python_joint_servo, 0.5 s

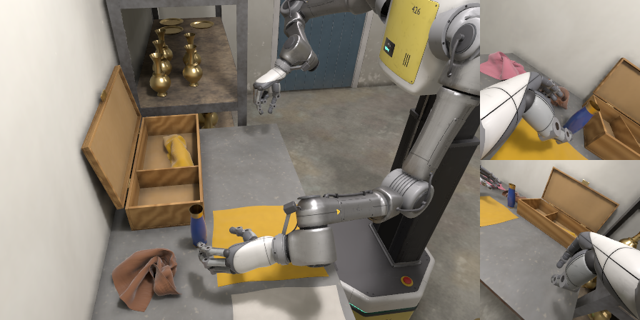R joints 44 62 -82 138 8 -65 93, 489 -131 133, 5 19 -98, 97 21 9, 7, tips 16 34 134, 16 68 135, 7 47 80, -11 44 71. L joints 15 13 25 92 52 -54 30, 698 396 98, 51 -76 -40, -83 -56 0, 75, tips 11 -6 134, 25 -96 136, 6 -96 135, -11 -96 131. Torso joints 789. Base. Camera 710 925 742, -9 -78 -61, -99 12 0
right.servo_j([0.772, 1.083, -1.423, 2.416, 0.132, -1.137, 1.631])
right.gripper.move(0.007)
right.move_thumb(0.016, 0.034, 0.134)
right.move_index(0.016, 0.068, 0.135)
right.move_middle(0.007, 0.047, 0.080)
right.move_ring(-0.011, 0.044, 0.071)
left.servo_j([0.256, 0.218, 0.440, 1.608, 0.908, -0.939, 0.517])
left.gripper.move(0.075)
left.move_thumb(0.011, -0.006, 0.134)
left.move_index(0.025, -0.096, 0.136)
left.move_middle(0.006, -0.096, 0.135)
left.move_ring(-0.011, -0.096, 0.131)
torso.move(0.789)
base.move(0.000, 0.000, 0.000)

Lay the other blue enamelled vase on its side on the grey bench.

right.servo_j([0.771, 1.082, -1.423, 2.415, 0.131, -1.137, 1.631])
right.move_thumb(0.015, 0.034, 0.134)
right.move_ring(-0.011, 0.044, 0.072)
left.servo_j([0.261, 0.218, 0.258, 1.489, 0.930, -0.682, 0.564])
left.gripper.move(0.074)
left.move_thumb(0.012, -0.005, 0.134)
left.move_index(0.025, -0.097, 0.136)
left.move_ring(-0.011, -0.097, 0.131)
base.move(0.000, 0.000, 0.001)
